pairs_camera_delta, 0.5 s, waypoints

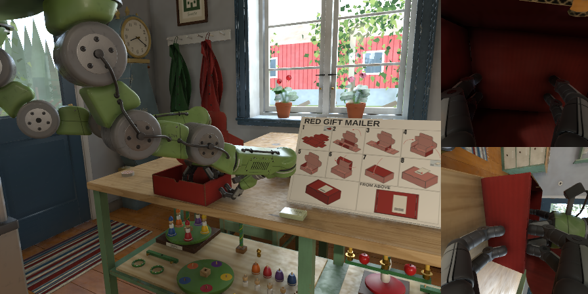R -4 123 1104, -76 31 57, -38 -93 0, 32, tips 18 -21 130, 18 26 131, -18 25 132, -18 -20 130. L -65 152 1156, 4 98 22, -86 -8 50, 114, tips 18 66 147, 18 -64 147, -18 -67 147, -18 63 147. Base. Camera 403, -3 -98 -21

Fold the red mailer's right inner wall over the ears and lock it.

R: position x=+10 y=-38 z=-22 rotation rx=-5.0 ry=+1.1 rz=-5.4 grip=+6 thumb thumb_x=+0 thumb_y=-8 thumb_z=+0 index index_x=+0 index_y=-1 index_z=-1 middle middle_x=+0 middle_y=+1 middle_z=-2 ring ring_x=+0 ring_y=-15 ring_z=+4 | L: position x=-22 y=-29 z=-10 rotation rx=-0.9 ry=+2.1 rz=+1.2 grip=+12 thumb thumb_x=+0 thumb_y=-1 thumb_z=+0 index index_x=+0 index_y=-16 index_z=-5 middle middle_x=+0 middle_y=+1 middle_z=-1 ring ring_x=+0 ring_y=+7 ring_z=-1 | base forward=+0 left=+0 turn_left=+0.0
